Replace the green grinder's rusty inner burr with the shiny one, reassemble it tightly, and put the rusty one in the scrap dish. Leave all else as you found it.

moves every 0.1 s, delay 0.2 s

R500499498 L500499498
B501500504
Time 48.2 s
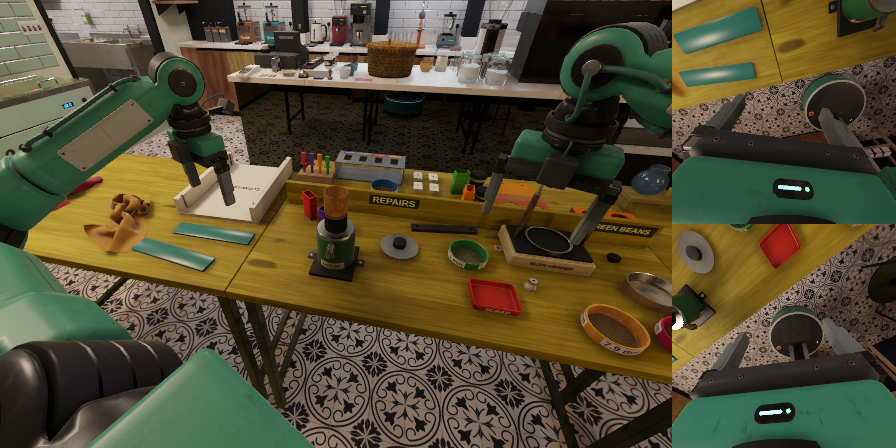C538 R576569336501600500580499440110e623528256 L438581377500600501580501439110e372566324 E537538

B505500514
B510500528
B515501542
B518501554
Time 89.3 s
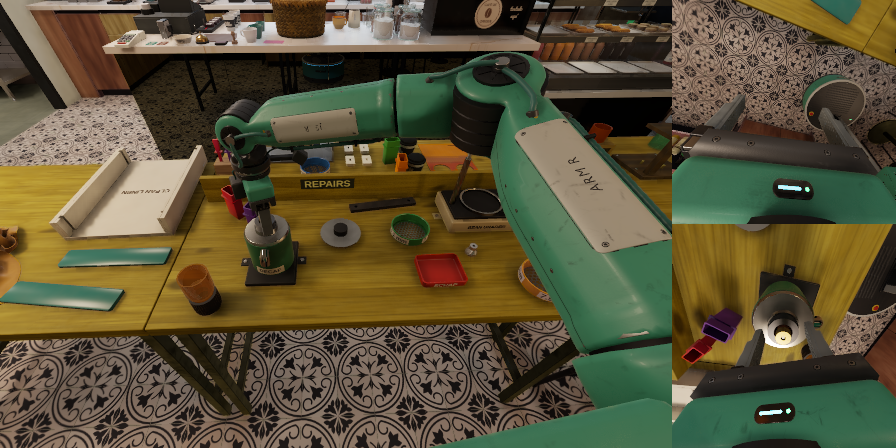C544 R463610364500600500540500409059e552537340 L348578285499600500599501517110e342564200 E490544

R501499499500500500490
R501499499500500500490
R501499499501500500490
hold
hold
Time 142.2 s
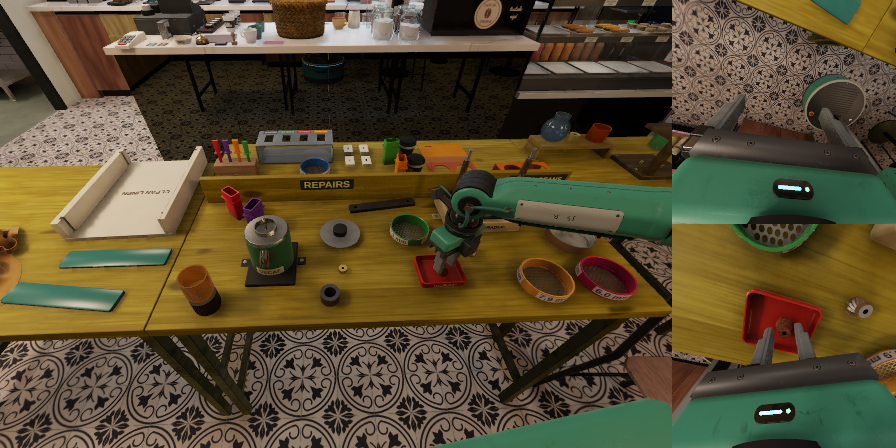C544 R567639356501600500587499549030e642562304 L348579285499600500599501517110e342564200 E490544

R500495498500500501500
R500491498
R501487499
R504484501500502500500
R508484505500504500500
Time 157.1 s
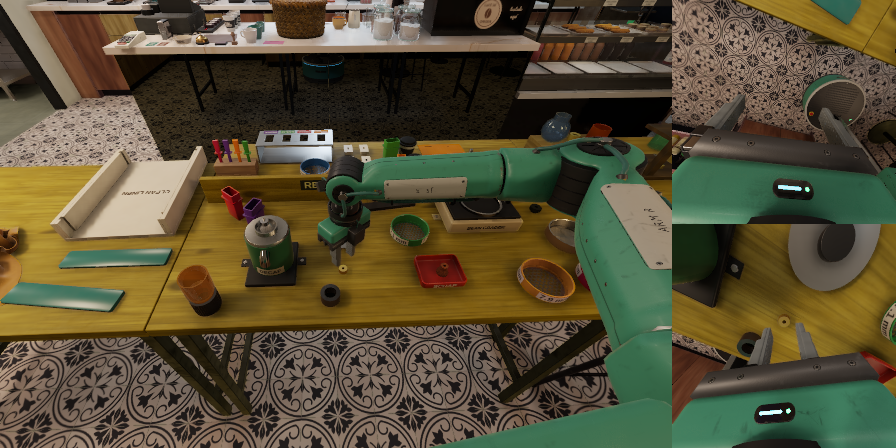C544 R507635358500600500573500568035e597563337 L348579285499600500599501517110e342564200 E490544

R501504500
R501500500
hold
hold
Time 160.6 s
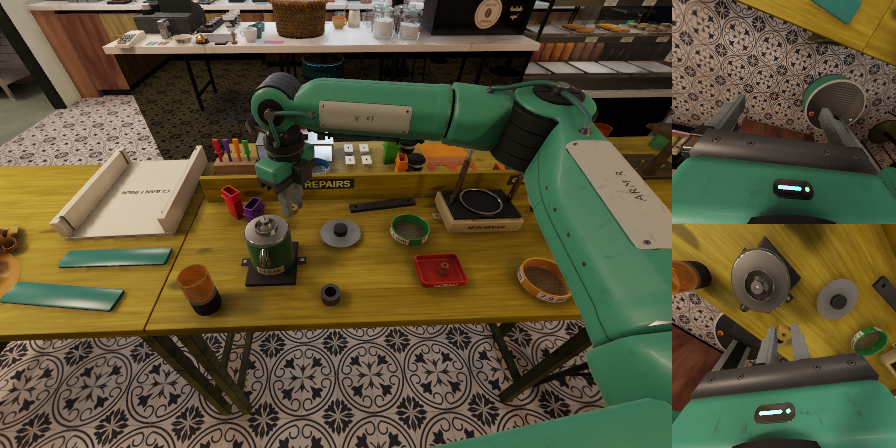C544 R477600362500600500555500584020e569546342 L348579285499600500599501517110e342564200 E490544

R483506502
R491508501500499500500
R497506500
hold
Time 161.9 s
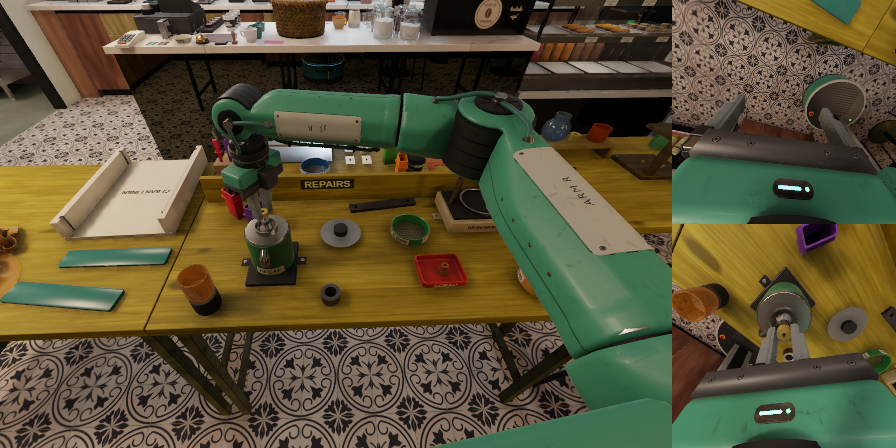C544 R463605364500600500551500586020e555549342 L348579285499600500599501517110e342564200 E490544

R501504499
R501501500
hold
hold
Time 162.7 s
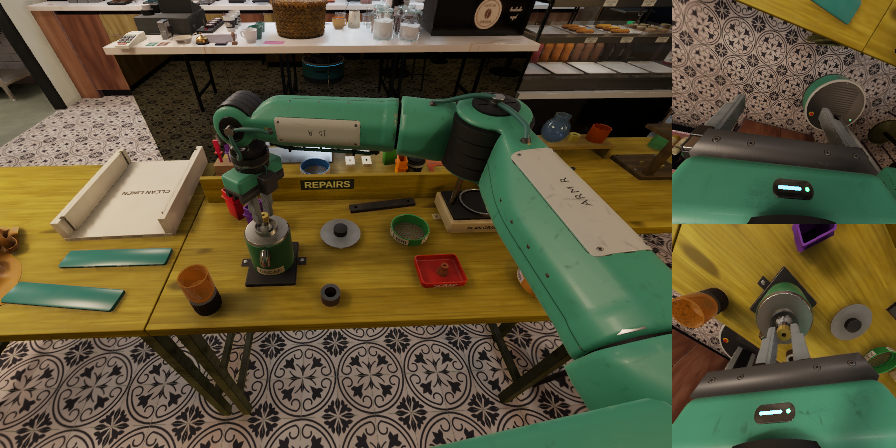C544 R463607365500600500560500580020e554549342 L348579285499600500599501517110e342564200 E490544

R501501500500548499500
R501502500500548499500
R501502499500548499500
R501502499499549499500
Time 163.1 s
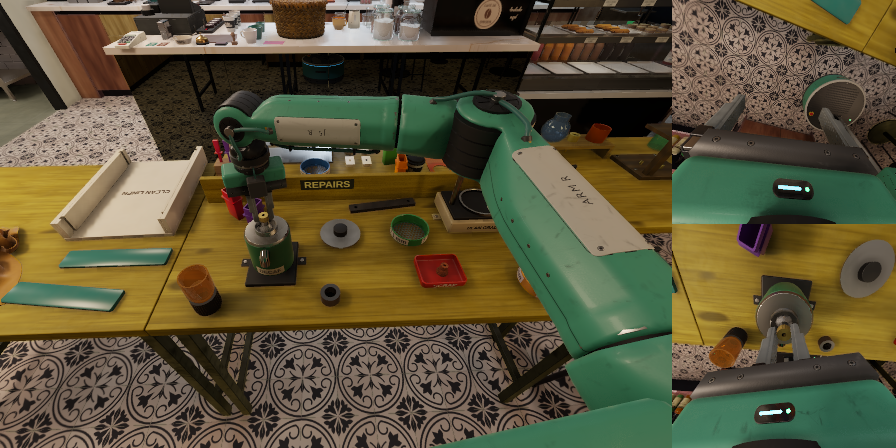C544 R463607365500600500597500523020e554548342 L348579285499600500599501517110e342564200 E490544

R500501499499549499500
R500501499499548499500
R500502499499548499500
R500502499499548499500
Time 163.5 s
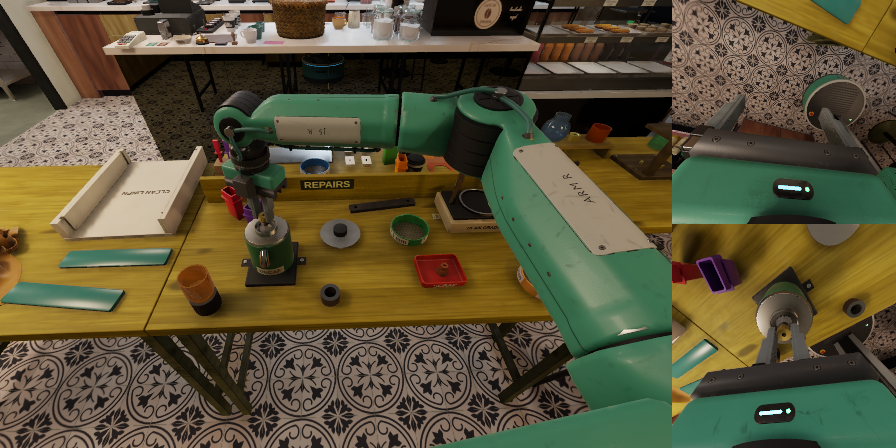C544 R463607365500600501589500454020e554547342 L348579285499600500599501517110e342564200 E490544

R500502499499548499500
R500501499499549499500
R500501499499549499500
R499502500499548500500
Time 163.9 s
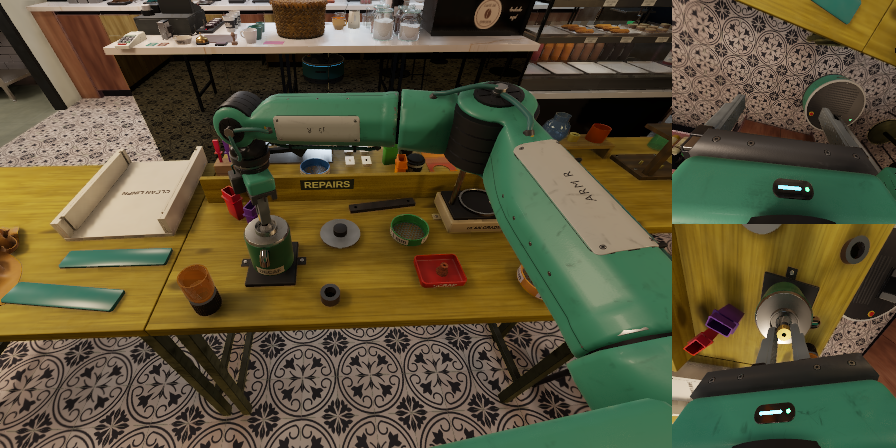C544 R463607365500600501546500411020e554546342 L348579285499600500599501517110e342564200 E490544

R499502500499548500500
R499502500499548500500
R499501500499548500500
R499502500499549500500
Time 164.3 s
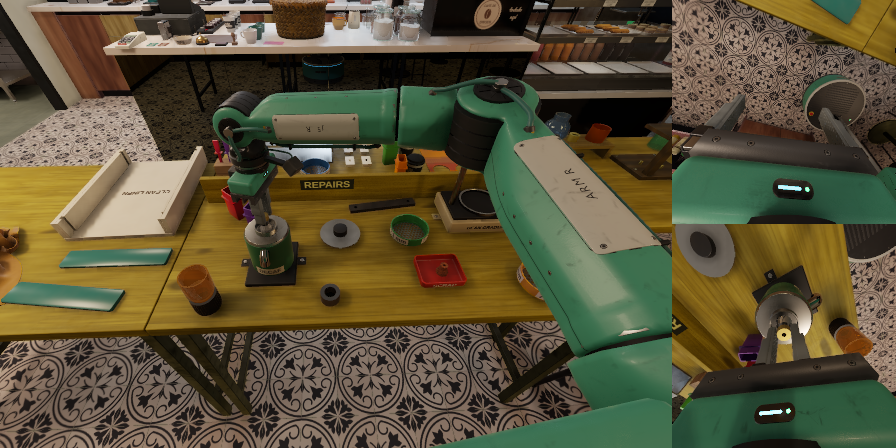C544 R463607365501600500468501405020e554544342 L348579285499600500599501517110e342564201 E490544

R499502500499549500500
R499502500499548500500
R500501500499548500500
R500501500500548500500
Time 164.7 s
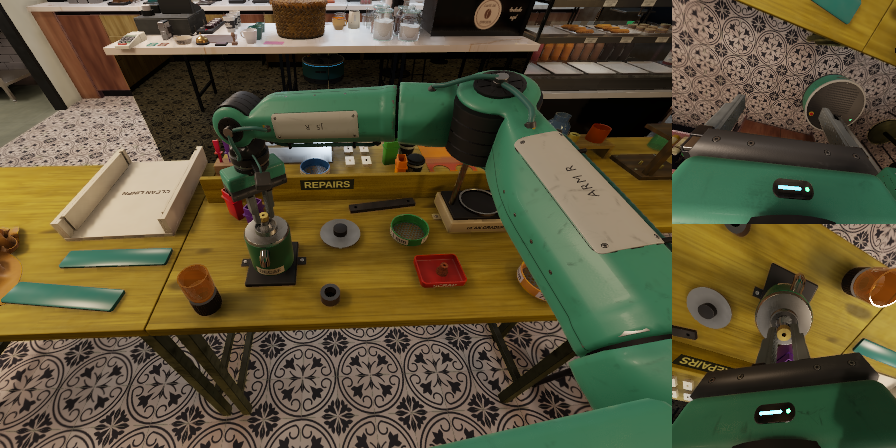C544 R463607365501600500414500449020e553542341 L348579285499600500599501517110e342564201 E490544

R500502500500548500500
R500502500500549500500
R500502500500549499500
R500502500499548499500
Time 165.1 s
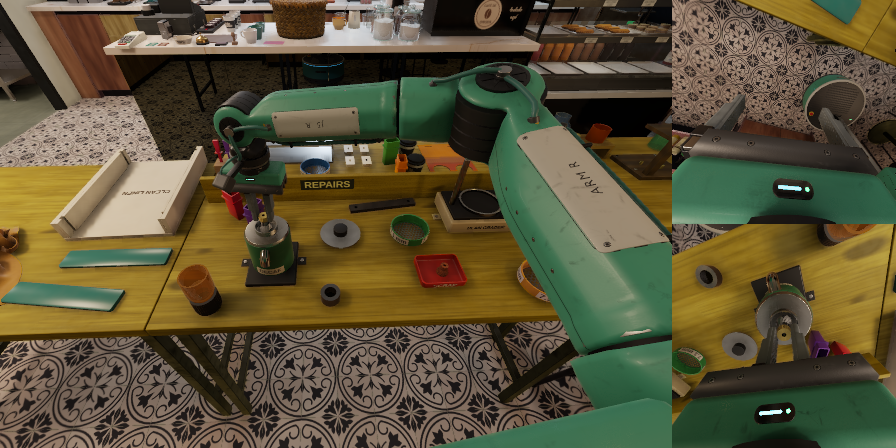C544 R463607365500600500401500517020e553540341 L348579285499600500599501517110e342564201 E490544

R500502500499548499500
R500501500499548499500
R500502500499548499500
R501502499499549499500
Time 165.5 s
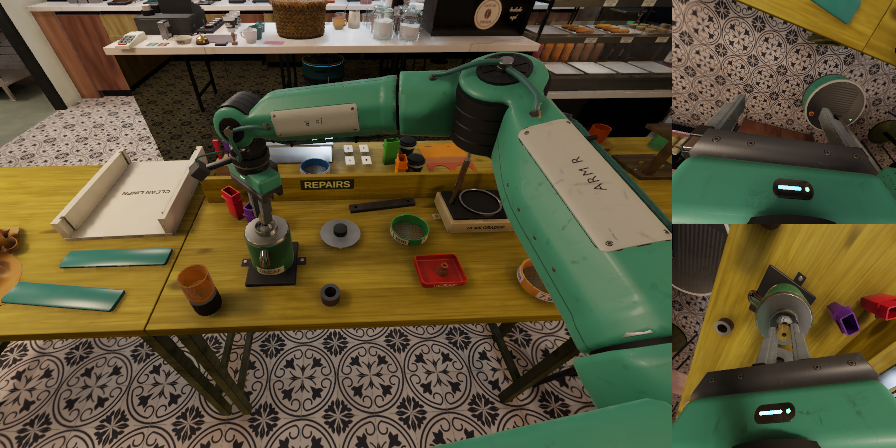C544 R463607365499600500429499571020e553537340 L348579285499600500599501517110e342564201 E490544

R501502499499541499500
R501502499499523499500
hold
hold
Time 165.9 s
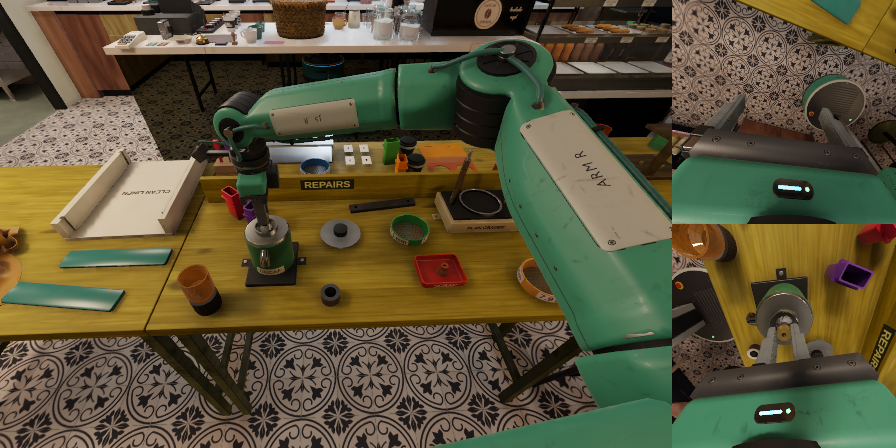C544 R463607365499600501492499600020e552534339 L348579285499600500599501517110e342564200 E490544

R501499499500500500500
hold
hold
hold
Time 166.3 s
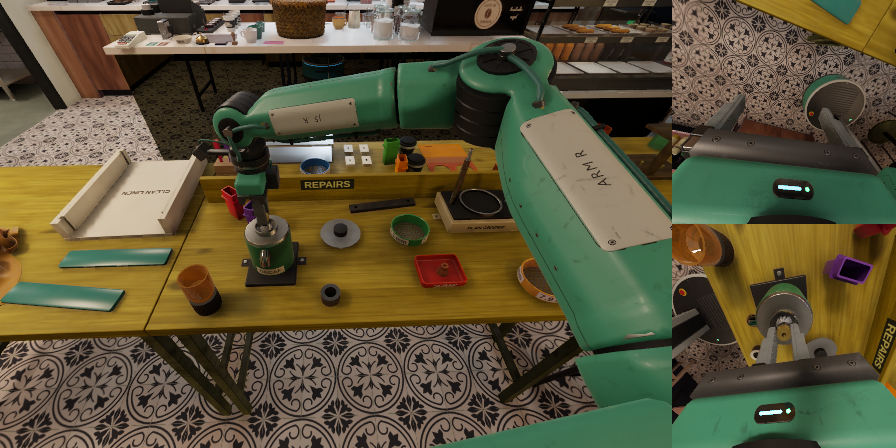C544 R463607365500600501495499600020e552533339 L348579285499600500599501517110e342564200 E490544

R501499499500496500511
R501500499499477500500
R501501499500457500500
R501501500501447500500
R501500499501445500500
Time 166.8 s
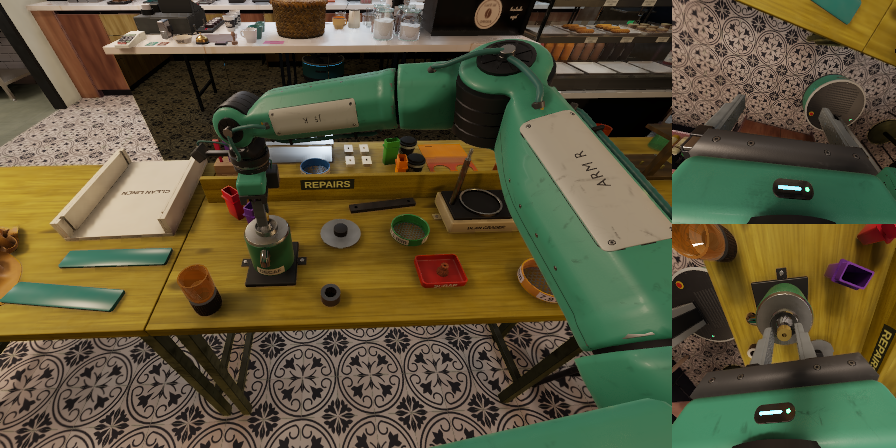C544 R463607365500600500481500598031e552535339 L348579285499600500599501517110e342564200 E490544

R502498499501445501500
R502498499500444501500
R501499500501444500500
R501499500501445500500
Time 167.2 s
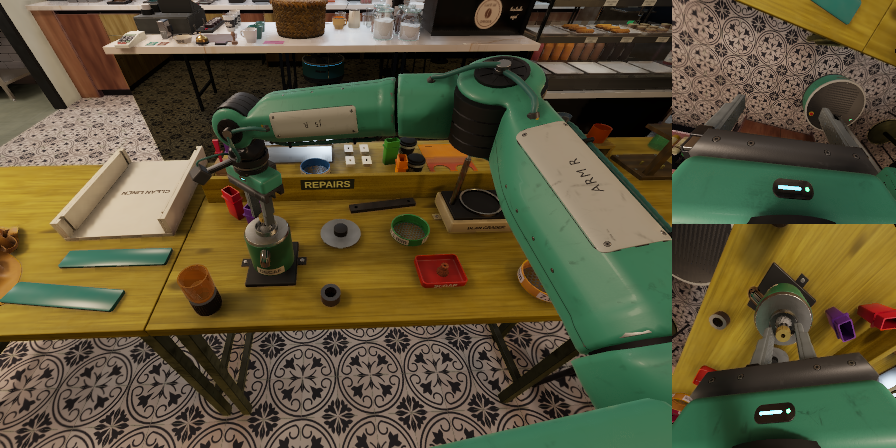C544 R463608364500600501416500555031e553539340 L348579285499600500599500517110e342564200 E490544

R501499499501445500500
R501499499501444500500
R501499499501444501500
R501499500500445501500e499505501
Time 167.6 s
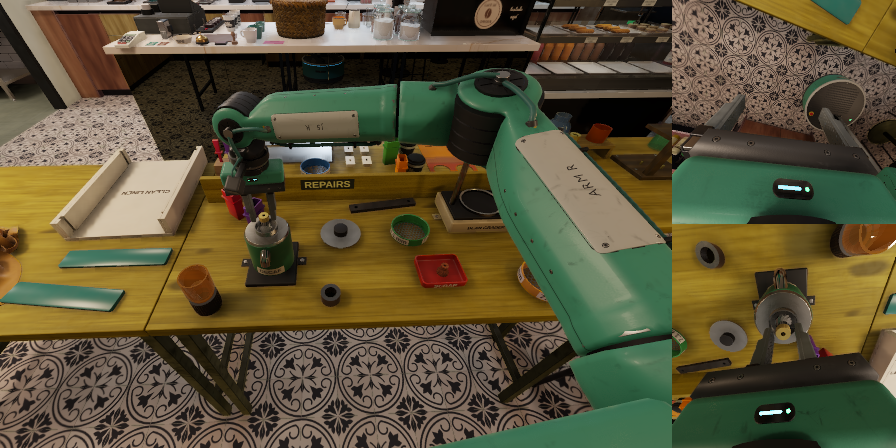C544 R463608365501600501403501476031e554542341 L348579285499600500599501517110e342564200 E490544

R501499500501445500500
R501498499501444500500
R501499499501444500500
R501499499501445500500
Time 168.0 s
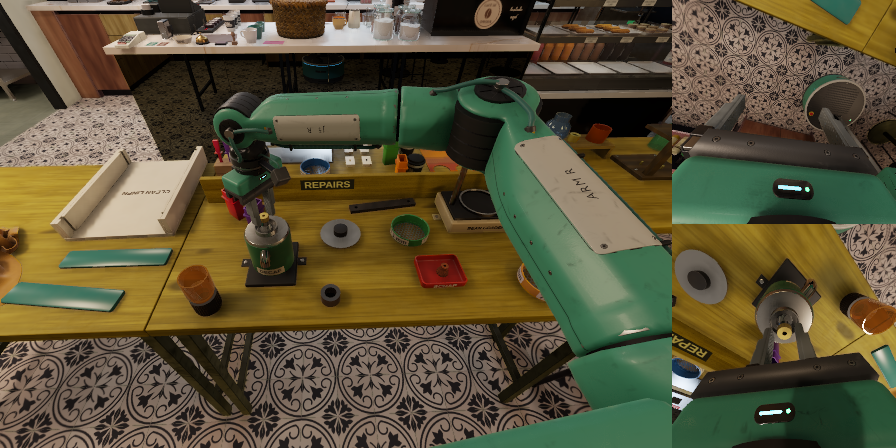C544 R463608365500600502452501412031e554544341 L348579285499600500599501517110e342564200 E490544

R501499499500445500500
R501499499500444500500
R501499499501444501500
R502499499501444501500
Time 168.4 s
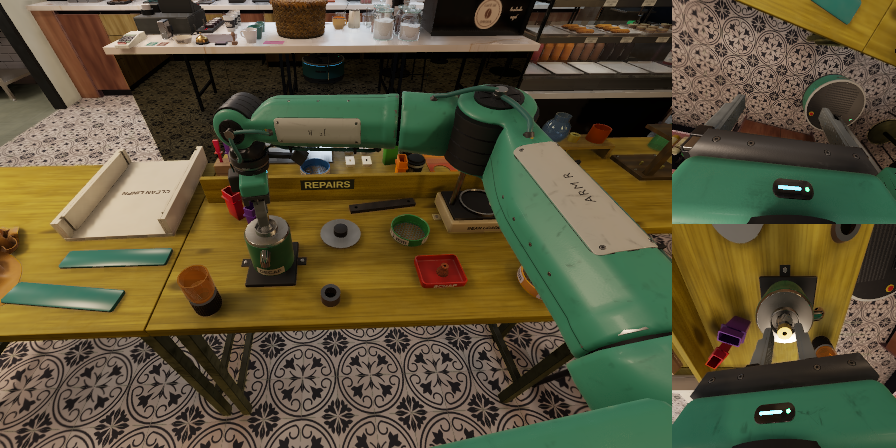C544 R463608365500600502532502405031e555547342 L348579285499600500599501517110e342564200 E490544

R502498500501445500500
R501499500501445500500
R501499499501444500500
R501499499501444500500
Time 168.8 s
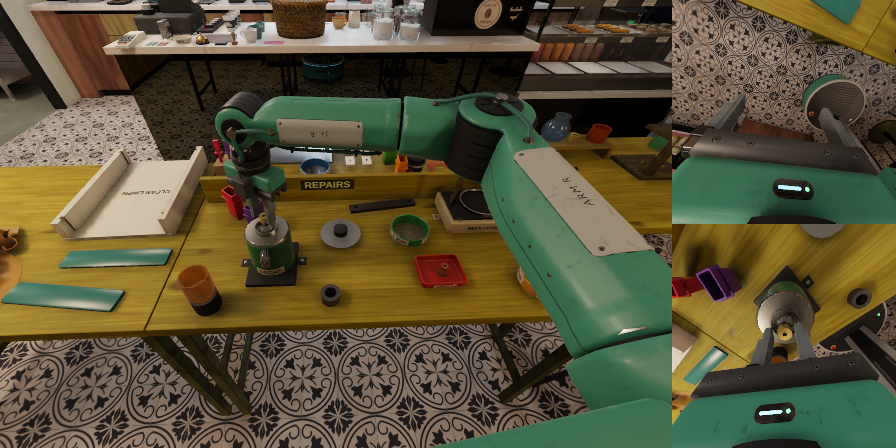C544 R463607365499600501591502459031e555549342 L348579285499600500599501517110e342564200 E490544

R501498499501445500500e496502500
R501499499500445500500
R502499499501444500500
R502499499501452500469
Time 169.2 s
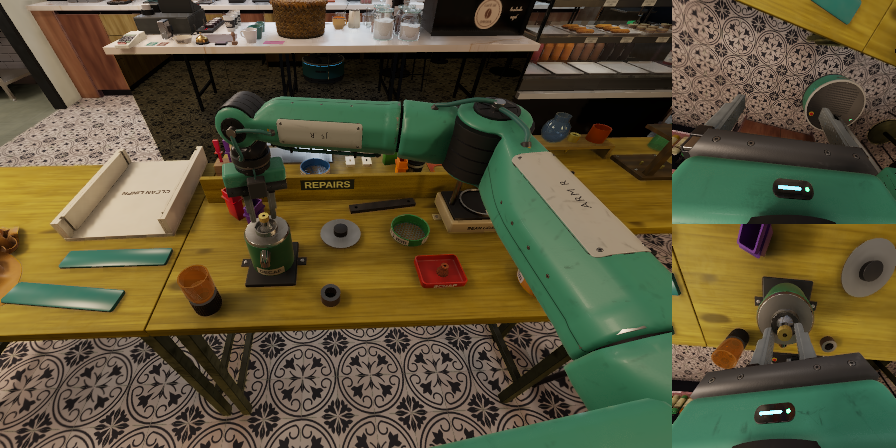C544 R463607365499600501592501539031e555551342 L348579285499600500599501517110e342564200 E490544

R501499499500490500500
R501499499500531500500
R501499500500552500500
R501499500499556500500e498493499
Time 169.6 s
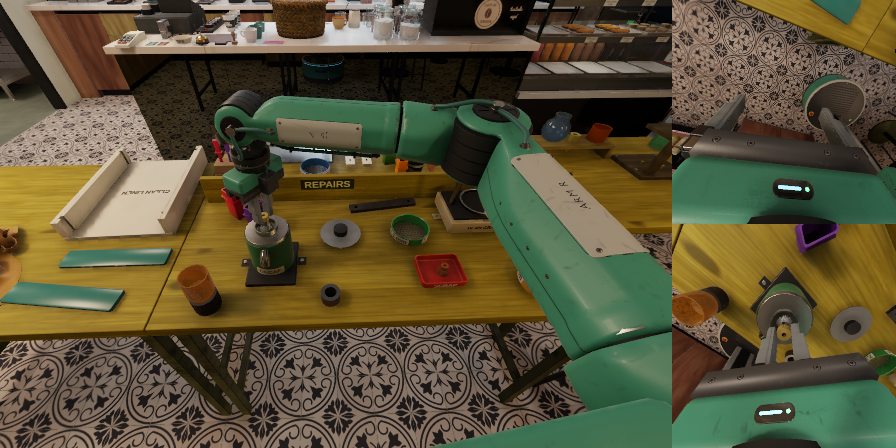C544 R463607364499600500558501582021e555552342 L348579285499600500599501517110e342564200 E490544

R501499500499556500500
R500499499499556500500
R500499499499556500500
R500499499499556501500
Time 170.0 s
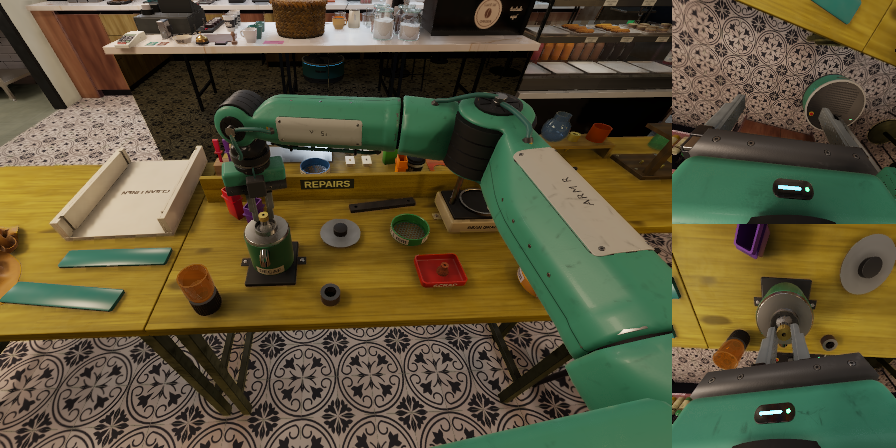C544 R463607365499600501599501516020e555549342 L348579285499600500599501517110e342564200 E490544

R500499499499556501500
R500500499499556500500
R499500500499557501500
R499500500499557501500
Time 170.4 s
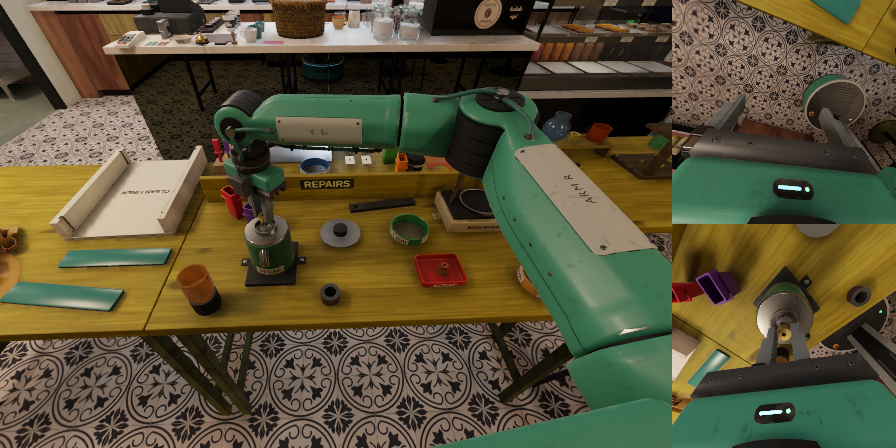C544 R463607365499600502585502447020e555547342 L348578285499600500599501517110e342564200 E490544

R499500500499556501500
R499500500499556501500
R499501500499556501500
R499501500499556501500e496494499
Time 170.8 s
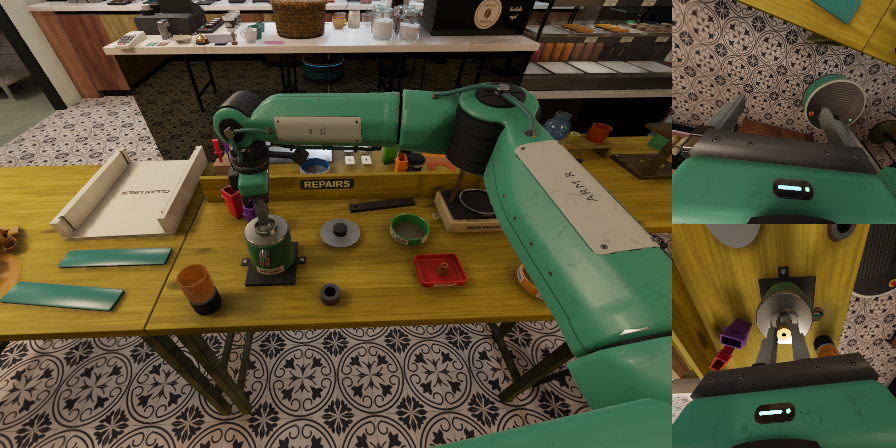C544 R463607365500600502507502400020e554546342 L348578285499600500599501517110e342564201 E490544

R499501500499556501500
R499501501499556501500
R499501501499556501500
R499501501499556501500
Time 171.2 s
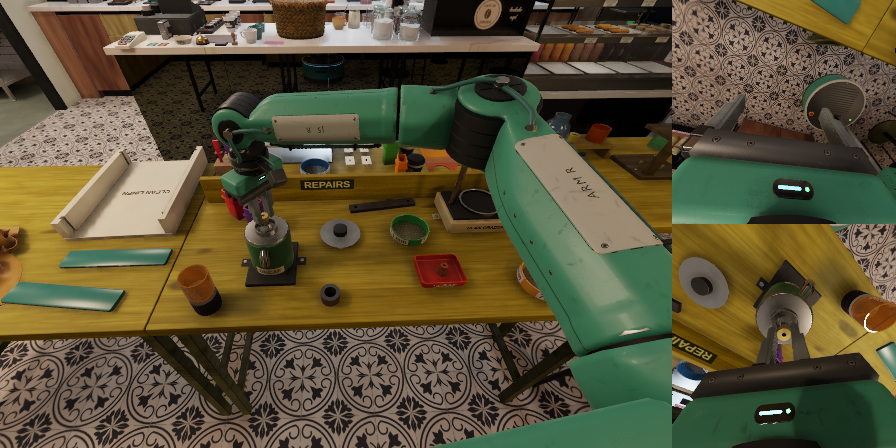C544 R463607365501600502431502428020e554543341 L348579285499600500599501517110e342564201 E490544

R500501501499556501500
R500501501500556501500
R500501501500556501500
R500501500500556501500e497492498
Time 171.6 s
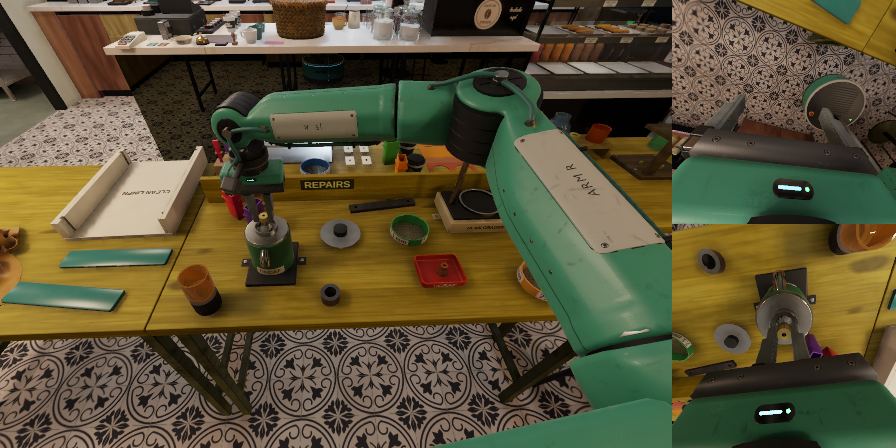C544 R463607365501600501400501502020e553541341 L348579285499600500599501517110e342564201 E490544

R500501500500556501500
R500501500500556501500
R501501500499557500500
R501501500499553500500
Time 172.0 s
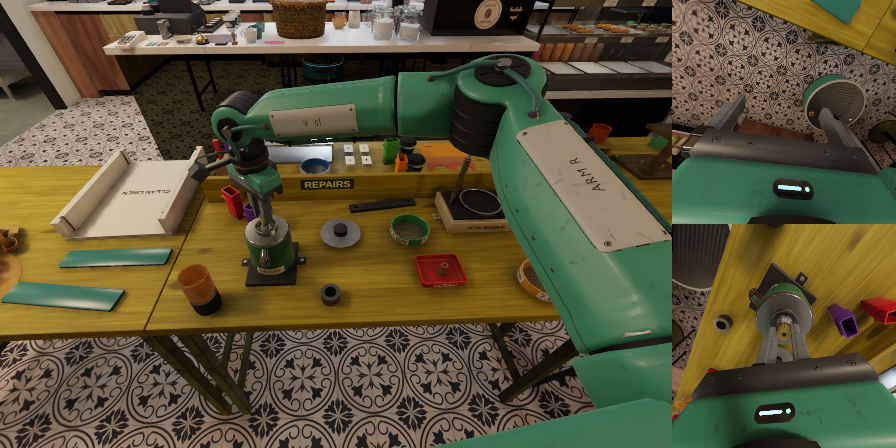C544 R463607365501600500426500568020e552537340 L348579285499600500599501517110e342564201 E490544

R501501499499533500500
hold
hold
R501501499500500500500
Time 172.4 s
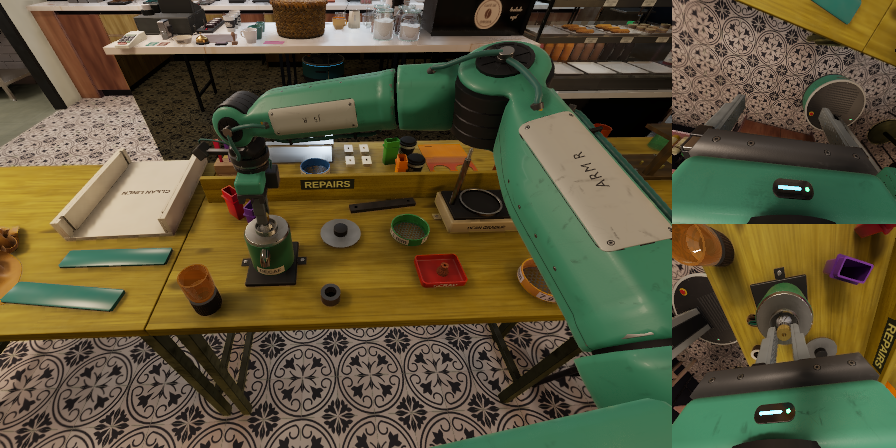C544 R463607365500600500498500600020e552534339 L348579285499600500599501517110e342564201 E490544

hold
hold
R501499499500500500500
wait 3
R501500499500476501511
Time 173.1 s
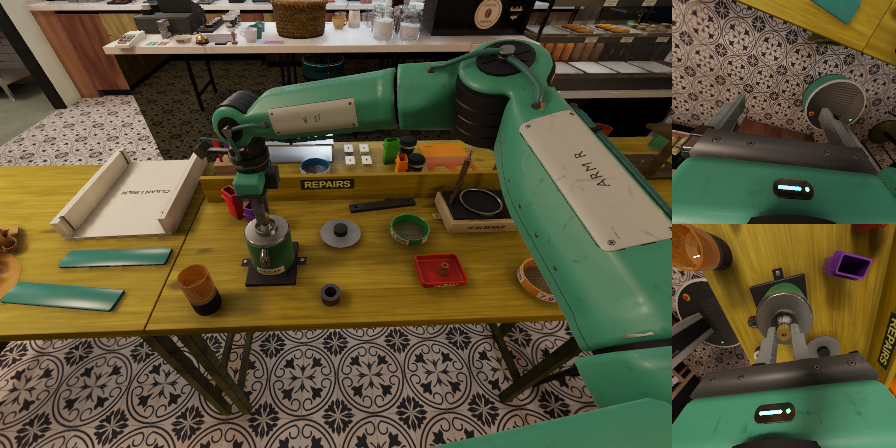C544 R463607365500600501500499600020e552534339 L348579285499600500599501517110e342564200 E490544

R501501499500453501500
R501501499500444500500
R502500500501444500500
R501499500501444501500
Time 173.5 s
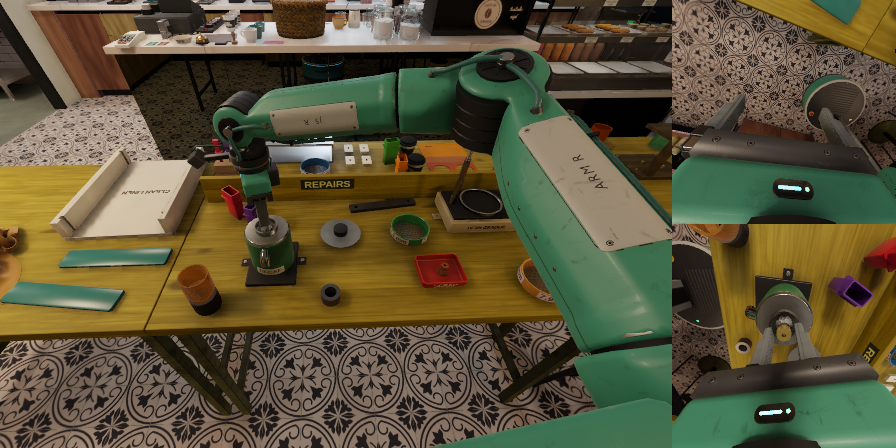C544 R463607364500600500458500591031e553536339 L348579285499600500599501517110e342564200 E490544

R501499499501444500500
R502499499501444500500
R501499499501444500500
R501499500501444501500
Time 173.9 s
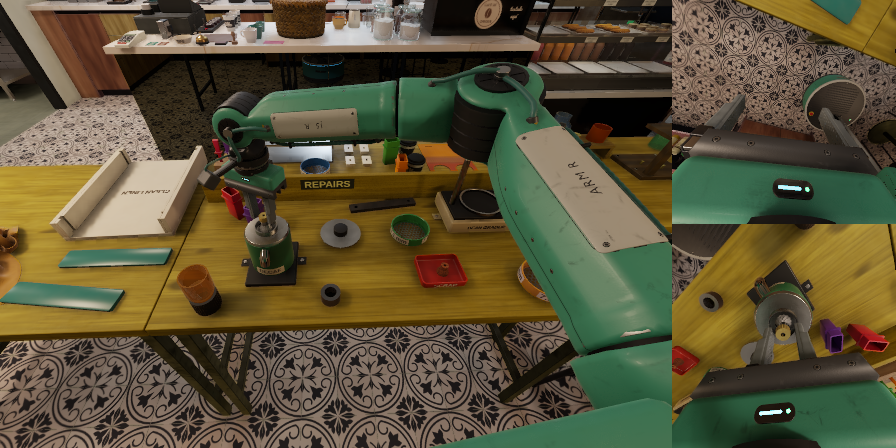C544 R463607365501600501404500530031e553540340 L348579285499600500599501517110e342564200 E490544

R501499499500444500500
R501499499501444500500
R501499499501444501500
R501499499501444501500e499505501
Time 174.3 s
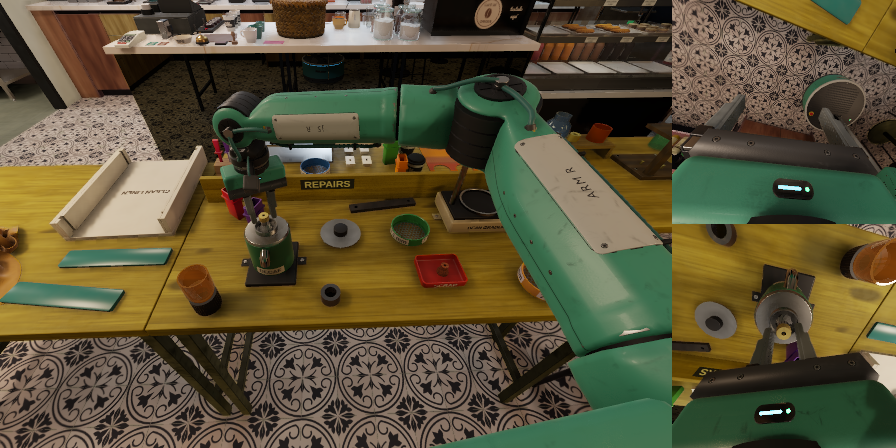C544 R463607365501600501414501450031e554543341 L348579285499600500599501517110e342564200 E490544

R501499500501444500500
R501499499501444500500
R501499499500444500500
R501499499501444500500
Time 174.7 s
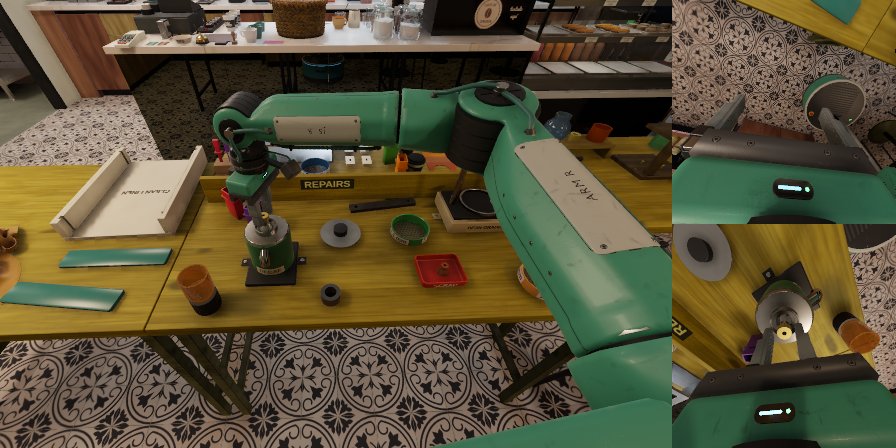C544 R463607365500600502479502402031e555545341 L348579285499600500599501517110e342564200 E490544

R501499500501444500500
R502499499501444500500
R502499499500444500500
R501499499500444500500e498503500
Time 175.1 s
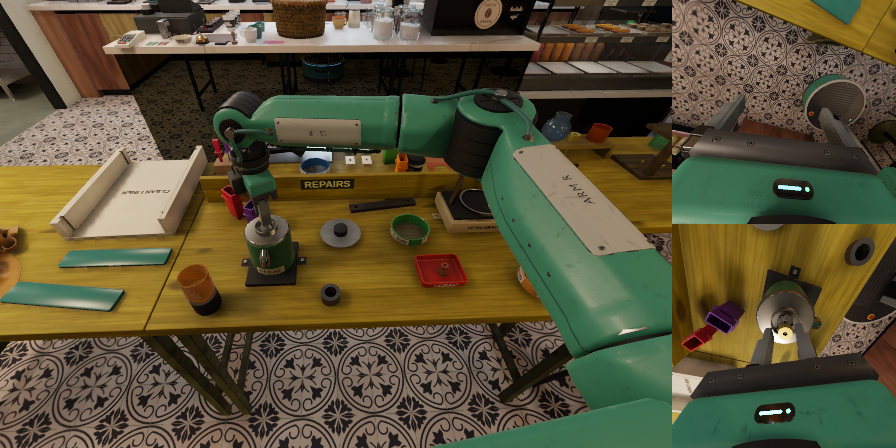C544 R463607365499600502549502413031e555548342 L348579285499600500599501517110e342564200 E490544

R501499500501444501500
R501499499501443501500
R502500499501444500500
R501499499501444500500
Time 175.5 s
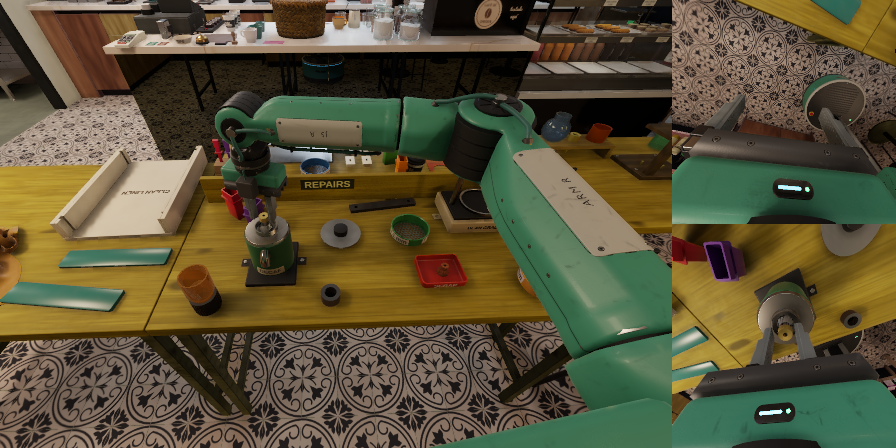C544 R463607365498600501599502488031e555549342 L348579285499600500599501517110e342564200 E490544

R501499499501444500500
R501499499501444500500
R501499499501452500469
R501499499500490500500
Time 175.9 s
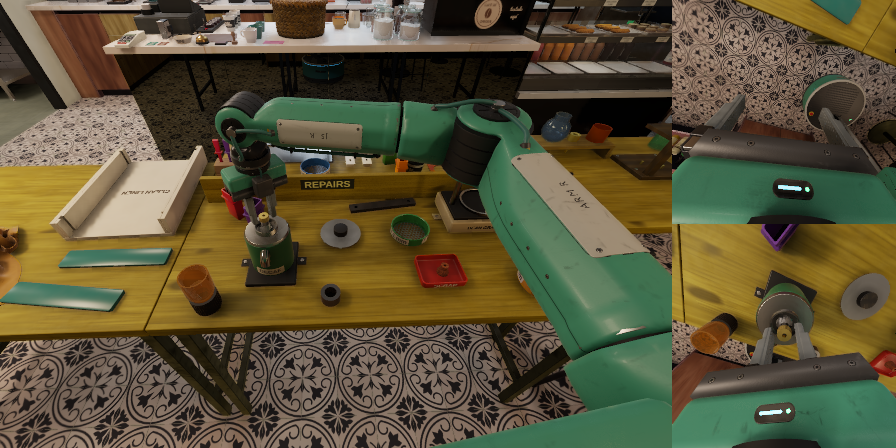C544 R463608364499600500575501566031e555552342 L348579285499600500599501517110e342564200 E490544

R501499500500531500500
R501499500499551500500e499494499
R501499499499556500500
R501499499499556500500
